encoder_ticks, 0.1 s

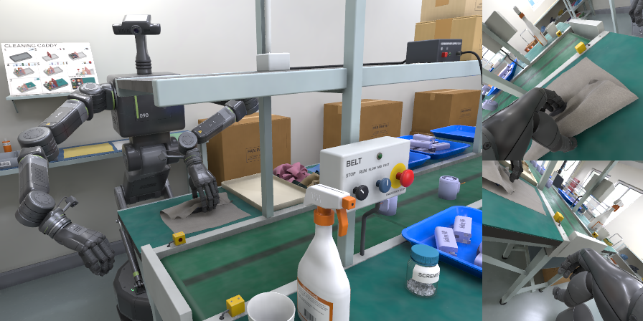R joints 66 42 -78 41 135 -47 -81, 626 -341 -27, 14 16 -98, 65 73 21, 26, tips 15 26 125, 21 67 125, 4 67 125, -13 68 121, -28 69 109. L joints 90 16 -114 100 39 -70 103, 495 8 16, 2 1 -100, -100 0 -2, 69, tips 15 -6 125, 21 -89 126, 4 -91 125, -13 -92 122, -28 -93 108. Torso joints 247. Base. Camera 1483 -398 461, -83 48 -27, 51 86 -5
2800,2525,1159,2510,3583,1512,1130,26,15,26,125,21,67,125,4,67,125,-13,68,121,-28,69,109,3069,2232,746,3187,2490,1257,3223,69,15,-6,125,21,-89,126,4,-91,125,-13,-92,122,-28,-93,108,247,0,0,2048

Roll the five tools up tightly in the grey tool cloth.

2800,2525,1159,2510,3583,1513,1130,26,15,26,125,21,67,125,4,67,125,-13,68,121,-28,69,109,3068,2232,746,3191,2488,1254,3226,74,15,-2,125,21,-91,125,4,-90,125,-13,-92,122,-28,-94,108,247,0,0,2048
